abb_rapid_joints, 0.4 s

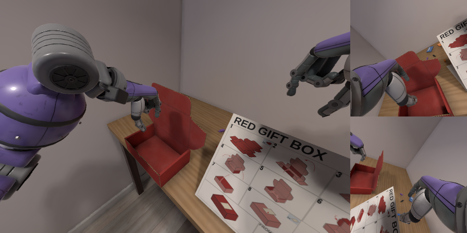R joints 113 61 -34 124 85 -104 41, 432 -221 361, 9 2 -100, 96 26 9, 34, tips 16 13 125, 15 80 125, 6 43 74, -10 40 66. L joints 90 39 -32 130 59 -102 38, 475 108 255, 13 -6 -99, -90 42 -14, 30, tips 15 -16 125, 15 -78 126, 6 -43 74, -10 -40 66. Torso joints 394. Base. Head 6 34. Camera 187 9 471, 82 8 -56, 10 -100 0
T_ROB_R: MoveAbsJ [113.1,60.8,-33.8,124.4,85.5,-104.1,41.4], vmax, fine, tool0;
T_ROB_R: g_MoveTo 33.7;
T_ROB_R: Set_thumb [15.6,12.9,124.9];
T_ROB_R: Set_index [15.4,79.9,125.1];
T_ROB_R: Set_middle [6.4,43.5,74.2];
T_ROB_R: Set_ring [-9.9,39.9,65.9];
T_ROB_L: MoveAbsJ [89.9,39.2,-31.9,130.2,59.2,-101.7,38.2], vmax, fine, tool0;
T_ROB_L: g_MoveTo 29.6;
T_ROB_L: Set_thumb [15.4,-15.8,124.5];
T_ROB_L: Set_index [15.1,-77.7,125.5];
T_ROB_L: Set_middle [6.0,-43.2,74.0];
T_ROB_L: Set_ring [-9.9,-39.8,65.9];
Set_torso [393.6];
Set_base [0.0,0.0,0.0];
Set_head [5.6,34.4];

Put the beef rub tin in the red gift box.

T_ROB_R: MoveAbsJ [113.1,60.7,-33.8,124.5,85.5,-104.2,41.5], vmax, fine, tool0;
T_ROB_R: g_MoveTo 33.9;
T_ROB_R: Set_thumb [15.4,13.0,124.8];
T_ROB_R: Set_index [15.4,80.2,125.3];
T_ROB_R: Set_middle [6.4,43.5,74.3];
T_ROB_R: Set_ring [-9.9,40.0,65.5];
T_ROB_L: MoveAbsJ [89.9,39.3,-31.9,130.2,59.2,-101.7,38.2], vmax, fine, tool0;
T_ROB_L: g_MoveTo 29.9;
T_ROB_L: Set_thumb [15.2,-15.3,124.4];
T_ROB_L: Set_index [14.9,-77.8,125.3];
T_ROB_L: Set_ring [-10.0,-40.2,65.4];
Set_base [14.5,-37.1,2.6];
